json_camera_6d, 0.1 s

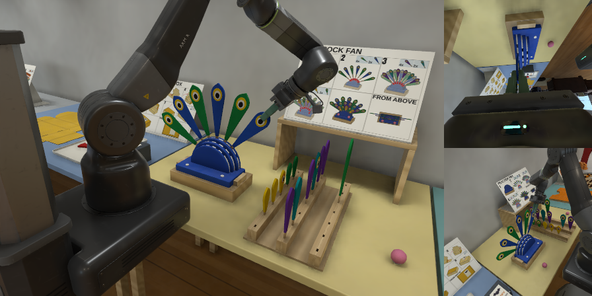R 138 -101 932, -58 54 61, -52 33 -79, 3. Base. Camera 557, 3 -92 -40
{"arm": {"position": [0.138, -0.101, 0.932], "rotation": [0.628, 0.773, -0.092, -0.519, 0.327, -0.790], "gripper": 0.003}, "base": [0.000, 0.000, 0.000]}

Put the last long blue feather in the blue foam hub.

{"arm": {"position": [0.137, -0.100, 0.933], "rotation": [0.623, 0.776, -0.097, -0.526, 0.324, -0.786], "gripper": 0.015}, "base": [0.000, 0.000, 0.000]}
